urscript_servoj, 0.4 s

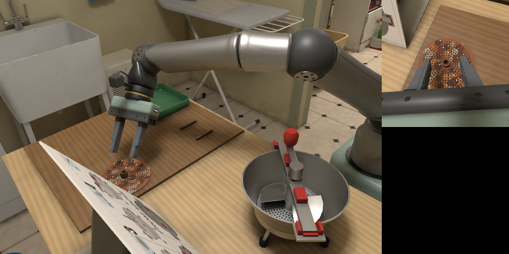R joints 13 51 -55 71 84 82 82, 640 -352 939, 62 29 -73, 42 -91 0, 46. Torso joints 372. Camera 861 205 1390, -50 -65 -57, -77 64 -7
servoj([0.2271, 0.8835, -0.9685, 1.2343, 1.4661, 1.4286, 1.4241])
rq_move(148)
set_torso([0.372])

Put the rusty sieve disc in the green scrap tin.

servoj([0.2067, 0.9456, -0.9493, 1.2663, 1.5211, 1.3775, 1.3734])
rq_move(194)
set_torso([0.374])
